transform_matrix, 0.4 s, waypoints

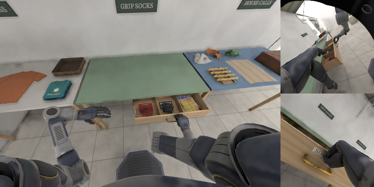R 392 -346 747, 71 0 -70, 70 0 71, 0, tips 14 41 124, 22 51 126, 4 49 124, -12 51 122, -27 53 109. L 370 210 918, 6 -42 -91, -11 90 -42, 96, tips 15 18 120, 21 -108 123, 4 -112 122, -12 -113 118, -28 -110 98. Base. Camera 106 -8 1491, 61 -7 -79, -12 -99 0
right matrix: 0.001 0.701 0.713 0.392 1.000 0.003 -0.004 -0.346 -0.005 0.713 -0.701 0.747; gripper: 0.000; thumb: 0.014 0.041 0.124; index: 0.022 0.051 0.126; middle: 0.004 0.049 0.124; ring: -0.012 0.051 0.122; little: -0.027 0.053 0.109
left matrix: -0.992 -0.114 0.056 0.370 -0.127 0.900 -0.417 0.210 -0.003 -0.421 -0.907 0.918; gripper: 0.096; thumb: 0.015 0.018 0.120; index: 0.021 -0.108 0.123; middle: 0.004 -0.112 0.122; ring: -0.012 -0.113 0.118; little: -0.028 -0.110 0.098
base: 0.000 0.000 0.000

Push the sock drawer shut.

right matrix: -0.001 0.715 0.699 0.433 1.000 0.001 0.001 -0.341 -0.001 0.699 -0.715 0.747; thumb: 0.015 0.045 0.123; index: 0.021 0.048 0.125; middle: 0.004 0.052 0.125
left matrix: -0.992 -0.114 0.056 0.370 -0.127 0.900 -0.416 0.209 -0.003 -0.420 -0.907 0.917; thumb: 0.015 0.019 0.119; index: 0.021 -0.112 0.120; ring: -0.012 -0.113 0.119
